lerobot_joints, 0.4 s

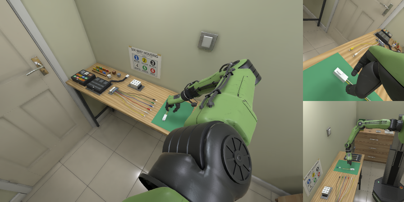R joints -55 83 71 35 65, 285 -563 876, 3 4 -100, 91 40 5, 13, tips 15 27 124, 15 66 125, 6 44 75, -10 40 66. Torso joints 791. Head -55 48. Camera 95 -65 1544, 38 -55 -74, -82 -57 0
{"j1.pos": -55.2, "j2.pos": 83.1, "j3.pos": 71.0, "j4.pos": 35.1, "j5.pos": 64.9, "grip.pos": 13, "thumb_x.pos": 14.9, "thumb_y.pos": 27.2, "thumb_z.pos": 123.9, "index_x.pos": 15.0, "index_y.pos": 66.2, "index_z.pos": 125.0, "middle_x.pos": 6.3, "middle_y.pos": 43.9, "middle_z.pos": 74.6, "ring_x.pos": -9.9, "ring_y.pos": 40.1, "ring_z.pos": 65.7, "t1.pos": 790.6, "pan.pos": -55.0, "tilt.pos": 48.1}

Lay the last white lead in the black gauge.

{"j1.pos": -54.4, "j2.pos": 83.7, "j3.pos": 79.5, "j4.pos": 18.7, "j5.pos": 73.1, "grip.pos": 18, "thumb_x.pos": 14.9, "thumb_y.pos": 24.1, "thumb_z.pos": 124.1, "index_x.pos": 14.7, "index_y.pos": 69.2, "index_z.pos": 125.1, "middle_x.pos": 6.2, "middle_y.pos": 43.8, "middle_z.pos": 74.6, "ring_x.pos": -10.0, "ring_y.pos": 40.4, "ring_z.pos": 65.5, "t1.pos": 791.7, "pan.pos": -55.0, "tilt.pos": 48.0}
